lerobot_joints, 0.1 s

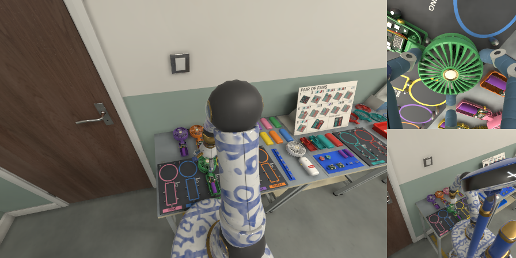R joints -11 21 -16 128 12 31 -15, 428 -22 51, 0 0 -100, 100 0 0, 90, tips 0 -54 147, 44 26 147, -47 26 147. Torso joints 503. Base. Camera 41 135 730, 67 -14 -73, -20 -98 0
{"j1.pos": -10.8, "j2.pos": 21.5, "j3.pos": -16.4, "j4.pos": 128.1, "j5.pos": 12.1, "j6.pos": 30.8, "j7.pos": -14.8, "grip.pos": 63, "thumb_x.pos": 0.0, "thumb_y.pos": -53.9, "thumb_z.pos": 146.6, "index_x.pos": 44.3, "index_y.pos": 25.6, "index_z.pos": 146.7, "middle_x.pos": -46.7, "middle_y.pos": 25.8, "middle_z.pos": 146.6, "t1.pos": 502.8, "forward.pos": 0.0, "left.pos": 0.0, "turn_left.pos": 0.0}

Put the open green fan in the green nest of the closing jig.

{"j1.pos": -10.5, "j2.pos": 22.0, "j3.pos": -16.0, "j4.pos": 128.4, "j5.pos": 12.5, "j6.pos": 29.9, "j7.pos": -15.1, "grip.pos": 53, "thumb_x.pos": 0.0, "thumb_y.pos": -49.9, "thumb_z.pos": 146.6, "index_x.pos": 38.3, "index_y.pos": 22.6, "index_z.pos": 146.7, "middle_x.pos": -40.7, "middle_y.pos": 22.8, "middle_z.pos": 146.5, "t1.pos": 502.8, "forward.pos": 0.0, "left.pos": 0.1, "turn_left.pos": 0.0}
